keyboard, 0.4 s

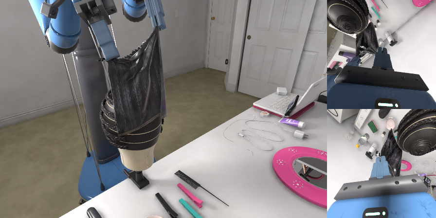R -112 86 425, 35 87 -36, -8 41 91, 2. L -12 39 507, 22 87 -44, 92 -33 -20, 2. Camera 1297, -1 46 89, 100 3 0

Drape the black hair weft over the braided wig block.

R> a42 f14 w53 k3 e1 l2 L> a49 f18 w61 k2 l1
